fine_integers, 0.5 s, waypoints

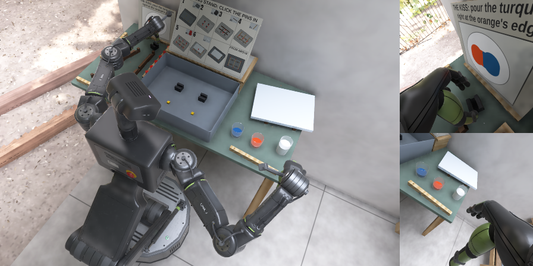R 156 -570 1008, 0 0 -100, 100 0 0, 96, tips 15 -12 123, 21 106 124, 4 106 125, -13 107 122, -28 104 102. L 713 349 867, 24 -5 -97, -25 -97 -1, 54, tips 15 -12 124, 24 -81 126, 6 -82 126, -10 -40 66, -22 -39 59. Base. Camera -415 -462 2002, 51 21 -84, 46 -89 6
15622,-56970,100799,-22209,-22204,-23,9600,1495,-1203,12307,2112,10563,12425,395,10631,12533,-1255,10667,12163,-2814,10435,10223,71258,34903,86688,30745,-3858,3797,5420,1488,-1223,12439,2381,-8129,12571,634,-8158,12551,-979,-4011,6595,-2160,-3910,5947,0,0,0

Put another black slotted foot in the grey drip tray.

15616,-56962,100807,-22211,-22206,-39,9600,1492,-1200,12307,2113,10562,12425,393,10631,12533,-1256,10666,12164,-2815,10434,10224,70913,34933,81774,30734,-3874,3775,5461,1502,-1179,12440,2379,-8146,12572,678,-8158,12548,-980,-4012,6608,-2143,-3911,5951,-6,11,0
